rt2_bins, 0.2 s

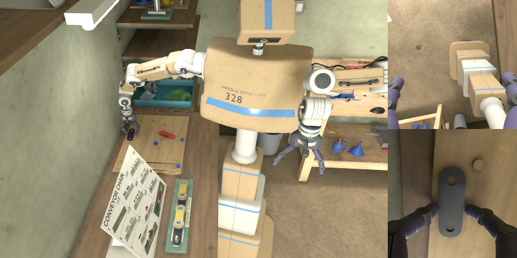R -94 -680 29, 0 0 -100, -30 95 0, 33, tips 0 -25 146, 0 24 147. L 357 200 444, 0 0 -100, 0 -100 0, 126, tips 0 75 146, 0 -74 147. Base. Camera 1121 74 1160, -75 -23 -63, -28 96 0

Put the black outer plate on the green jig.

0 128 128 128 128 128 128 209 128 132 128 128 124 128 128 128 128 128 128 128 0 128 128 128 128 128 128 128 128 128
